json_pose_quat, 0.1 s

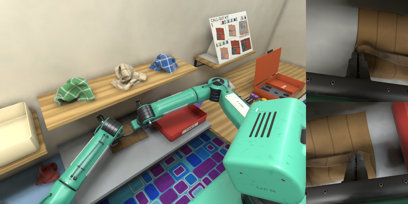R 662 -41 897, 48 -2 -88, -5 -100 0, 2. L 666 129 897, 45 -2 -89, -4 -100 0, 2. Base. Camera 65 281 1605, 64 -46 -61, -59 -81 -1
{"right": {"position": [0.662, -0.041, 0.897], "rotation": [0.007, 0.968, -0.022, 0.250], "gripper": 0.002}, "left": {"position": [0.666, 0.129, 0.897], "rotation": [0.006, 0.972, -0.021, 0.233], "gripper": 0.002}, "base": [0.000, 0.000, 0.000]}

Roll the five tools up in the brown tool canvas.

{"right": {"position": [0.671, -0.044, 0.894], "rotation": [0.005, 0.971, -0.022, 0.239], "gripper": 0.000}, "left": {"position": [0.675, 0.129, 0.893], "rotation": [0.006, 0.972, -0.021, 0.234]}}
